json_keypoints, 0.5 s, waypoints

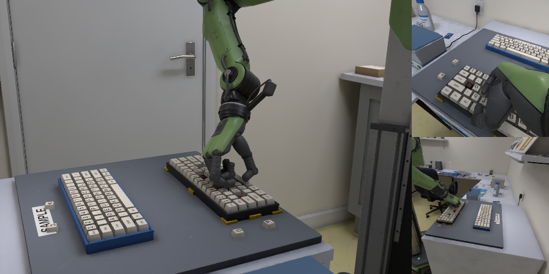R 297 -288 35, 3 44 -90, 93 -34 -14, 12, tips 17 27 106, 18 63 104, 6 44 74, -10 41 66. Base. Camera 1009 82 364, -81 -51 -28, -54 84 1
{"arm": {"points": [293.3, -341.4, 142.5, 282.3, -282.7, 37.2, 311.9, -293.5, 32.9], "thumb": [17.3, 27.0, 106.3], "index": [18.1, 63.5, 104.4], "middle": [6.5, 43.9, 74.3], "ring": [-10.3, 40.6, 65.8]}, "base": [0.0, 0.0, 0.000]}

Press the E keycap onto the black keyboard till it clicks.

{"arm": {"points": [293.4, -345.5, 138.2, 278.4, -285.2, 33.9, 312.1, -297.8, 28.1], "thumb": [17.4, 26.9, 106.3], "index": [16.0, 74.1, 112.3], "middle": [6.5, 44.0, 74.4]}}
